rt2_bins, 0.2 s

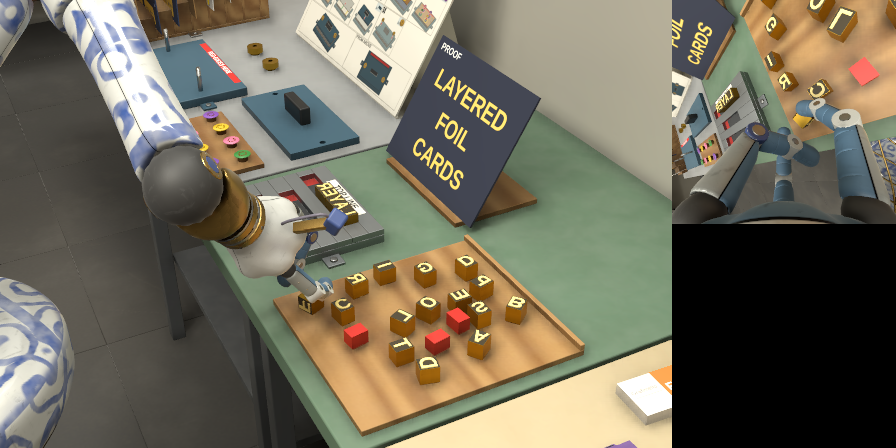R 449 -181 57, 66 0 -75, -75 2 -66, 36, tips 0 29 103, 21 12 147, -21 12 146. Base. Camera -186 -798 689, 62 56 -54, 65 -76 -4

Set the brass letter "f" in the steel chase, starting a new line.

0 126 129 125 128 128 128 190 128 128 128 128 128 128 128 128 128 128 128 128
